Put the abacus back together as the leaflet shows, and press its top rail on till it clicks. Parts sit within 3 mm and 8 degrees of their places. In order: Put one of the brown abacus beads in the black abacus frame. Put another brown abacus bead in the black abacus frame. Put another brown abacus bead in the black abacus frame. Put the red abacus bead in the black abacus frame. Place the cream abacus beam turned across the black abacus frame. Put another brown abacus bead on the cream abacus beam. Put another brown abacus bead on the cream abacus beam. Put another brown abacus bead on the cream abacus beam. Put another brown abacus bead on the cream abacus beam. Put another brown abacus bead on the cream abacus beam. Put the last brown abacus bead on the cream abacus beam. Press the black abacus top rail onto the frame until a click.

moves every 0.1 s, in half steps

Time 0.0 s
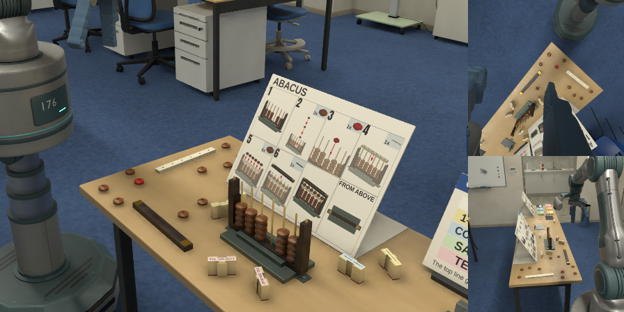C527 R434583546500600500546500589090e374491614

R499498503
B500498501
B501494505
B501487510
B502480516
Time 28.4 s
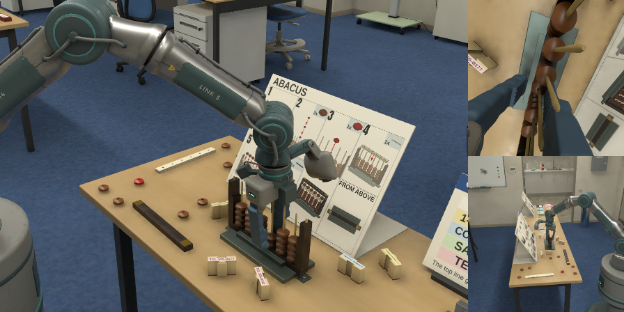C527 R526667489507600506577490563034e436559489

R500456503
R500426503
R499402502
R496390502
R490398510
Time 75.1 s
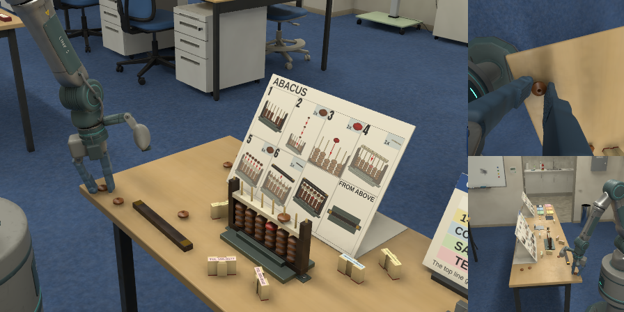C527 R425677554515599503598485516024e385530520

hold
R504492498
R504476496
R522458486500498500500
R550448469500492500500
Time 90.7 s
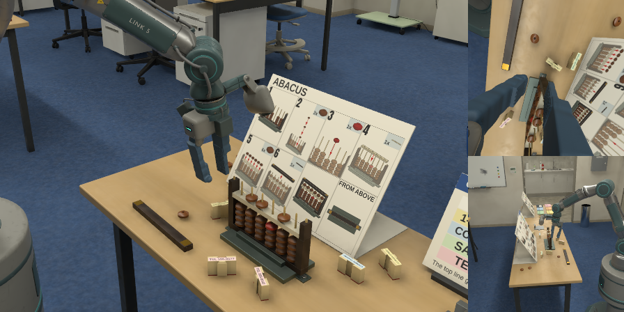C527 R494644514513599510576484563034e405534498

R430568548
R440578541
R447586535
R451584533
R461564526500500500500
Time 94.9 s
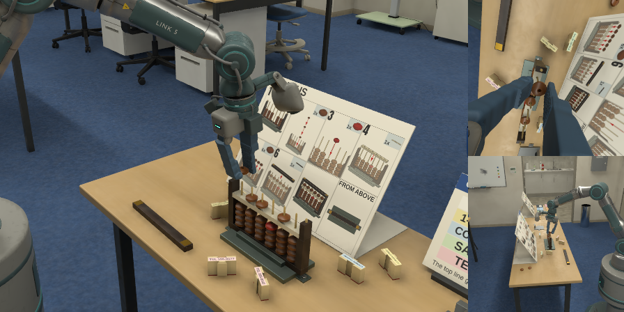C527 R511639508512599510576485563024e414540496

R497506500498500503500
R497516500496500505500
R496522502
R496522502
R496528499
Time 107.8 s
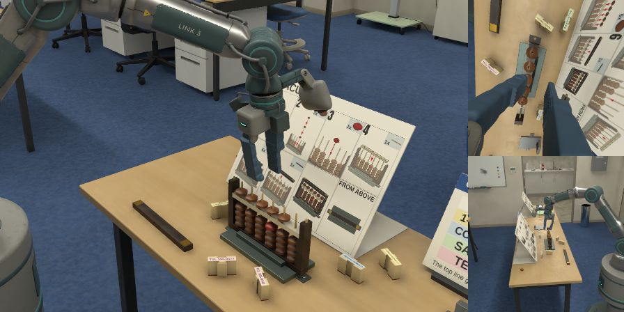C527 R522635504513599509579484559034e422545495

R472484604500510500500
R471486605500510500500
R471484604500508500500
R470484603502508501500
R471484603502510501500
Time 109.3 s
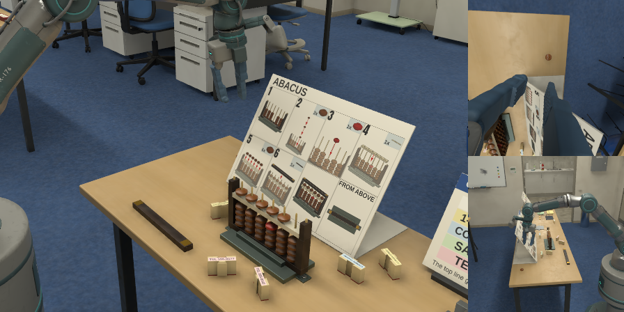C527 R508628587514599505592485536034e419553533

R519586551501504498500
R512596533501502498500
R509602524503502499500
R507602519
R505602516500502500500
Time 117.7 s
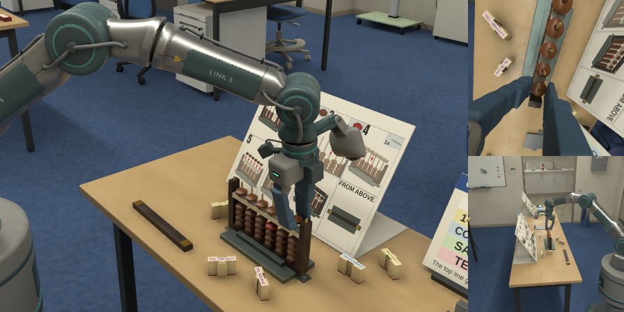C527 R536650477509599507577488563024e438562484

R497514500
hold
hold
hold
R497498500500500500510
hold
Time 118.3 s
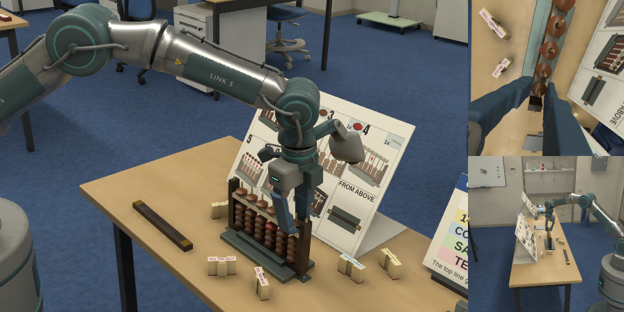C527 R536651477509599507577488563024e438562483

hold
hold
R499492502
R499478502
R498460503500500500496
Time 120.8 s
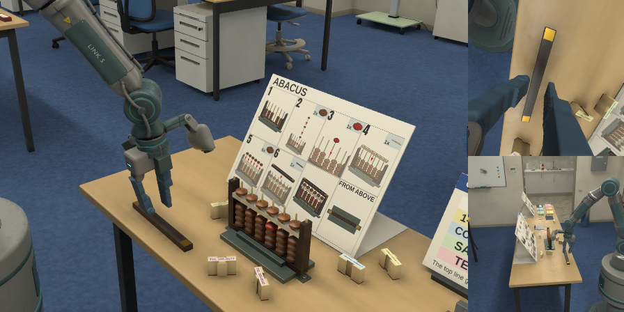C527 R464666518512599508578486560030e396530501

hold
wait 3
R498498499
hold
R500498500
hold
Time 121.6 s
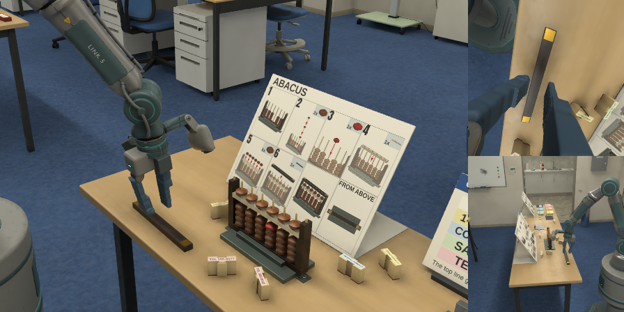C527 R465666518511599508578486560030e396530500

hold
R496514499500500500496
R497530498
R497542498
R497544498500500500500
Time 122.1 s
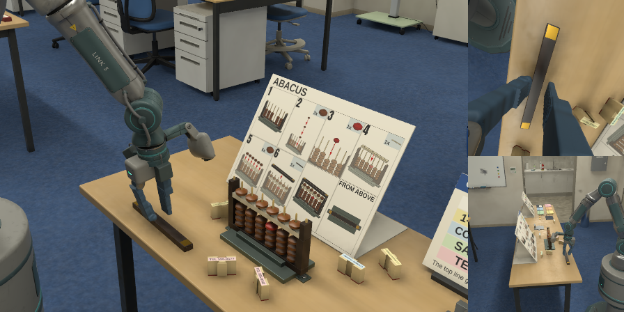C527 R464672517511599508578486560026e401532501

R497536498
R497522498
R496508499
hold
R496500499500500500483
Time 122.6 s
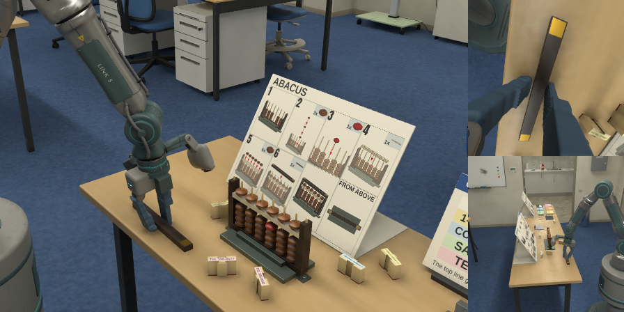C527 R464677517511599509578486560026e405534502

hold
hold
hold
R496492499
R498474499
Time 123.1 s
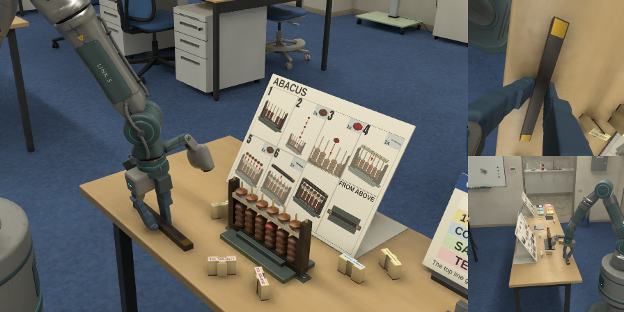C527 R464677517511599509578486560021e405534502

R515450493
R539430483
R558422477
R569422475500498500500
R571424471
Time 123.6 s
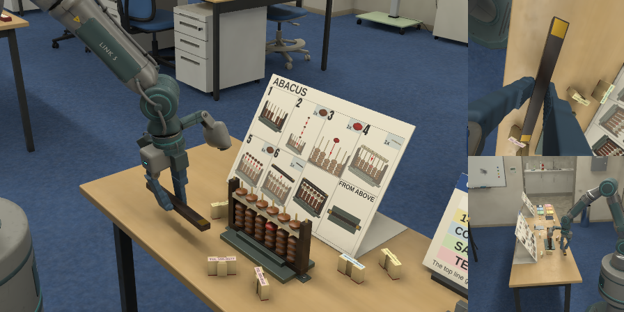C527 R475660512511599509578486561021e399531498

R571424472
R572428471
R579436468500498500500
R586448465
R592462465
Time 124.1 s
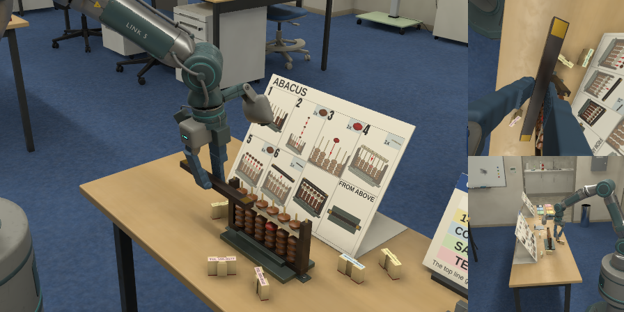C527 R497643504510599509577487562021e406535495

R594474462
R594482462500498497500
R581488467
R557492477
R530494487
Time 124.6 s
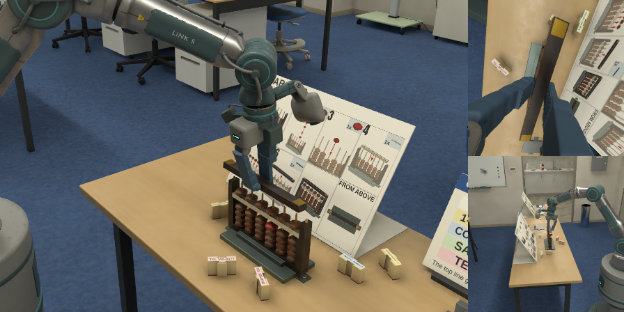C527 R520639495510599509577487563021e422545491

R511494496
hold
hold
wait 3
R496496502
hold
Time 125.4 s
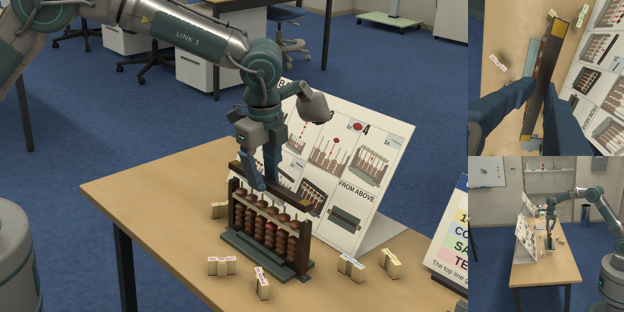C527 R521638494511599509577486562021e423546491

hold
hold
R497506500500500497500
R498516499501498496500
R498520499
R497518500501500498500
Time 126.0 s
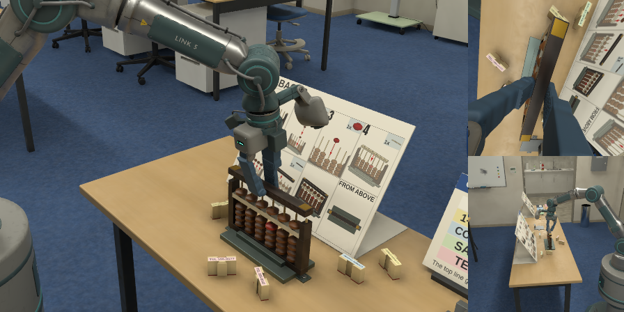C527 R521642494512599510576484563021e423546491

R497516500
R497514500
hold
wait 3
R497504500
R497510500
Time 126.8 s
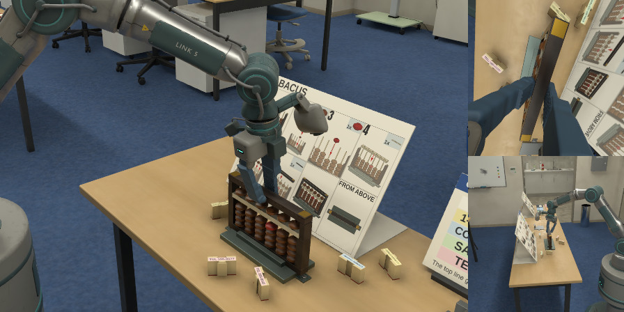C527 R521645494513599510576484563021e424547491

R497514500
R497518500
R497522500
hold
R497522500
R496520502
R496512502
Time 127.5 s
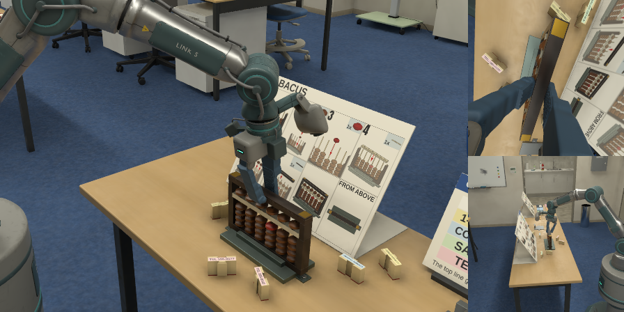C527 R521645494513599510576484563021e425547491

R496504502
R496496502
R496490502
R497488500
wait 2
R497492500
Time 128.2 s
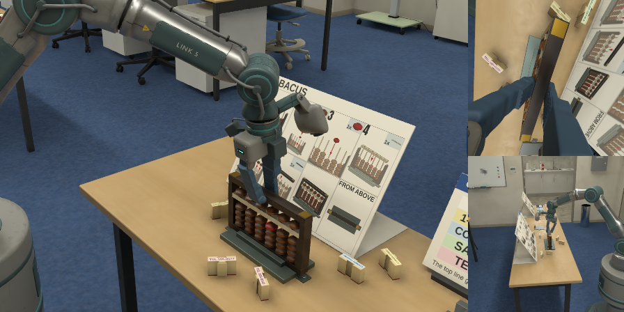C527 R521645494513599510576484563021e424547491

R497496500500500500523
R498496503
R499494504
R499484502
R497468500
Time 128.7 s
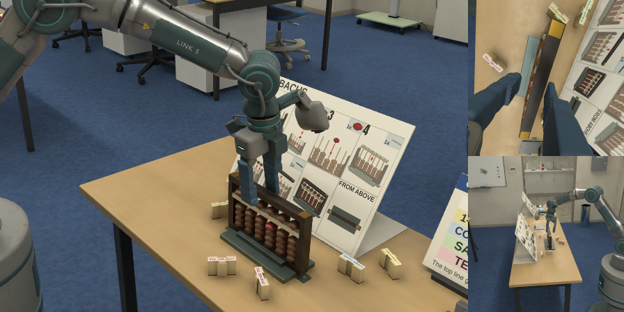C527 R522643494513599510576484563044e424547491

R489440502
R479420502
R458416499
R445428497
R451446496
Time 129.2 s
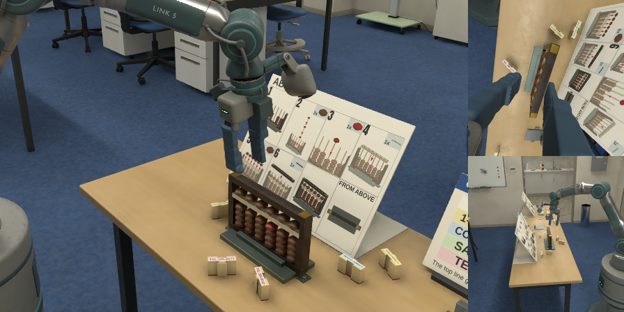C527 R513624494513599510576484563044e413539491

R467466498
R484486498
R493494500
hold
hold
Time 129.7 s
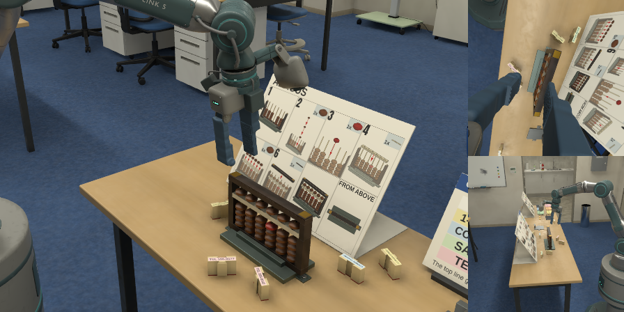C527 R510621494513599510576484563044e409536491

hold
hold
hold
hold
hold
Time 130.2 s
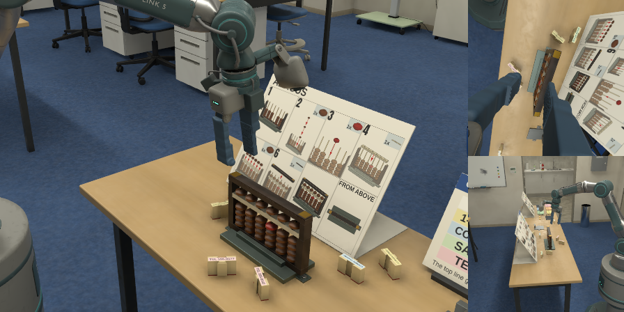C527 R510621494512599510576484563044e409536491

done
